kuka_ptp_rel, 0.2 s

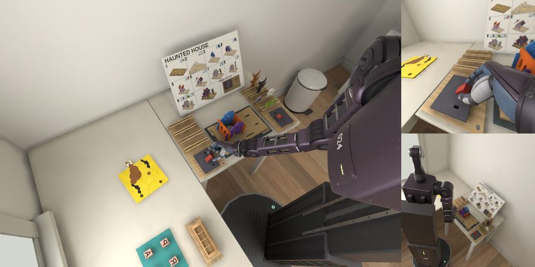R joints -10 7 -4 58 12 10 54, 381 -173 33, 51 50 -70, 73 -69 4, 15, tips 13 20 104, 13 58 105, 5 36 63, -8 33 55, -18 33 50. Torso joints 926. Base. Camera 353 242 921, 10 -50 -86, -97 -25 3

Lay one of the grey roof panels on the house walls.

PTP_REL {A1 0.98, A2 -0.03, A3 -0.41, A4 -2.18, A5 0.03, A6 1.22, A7 0.16}
GRIP(9.3)
SET_thumb({thumb_x 0.0, thumb_y 2.1, thumb_z 0.0})
SET_index({index_x 0.1, index_y -3.8, index_z 0.1})
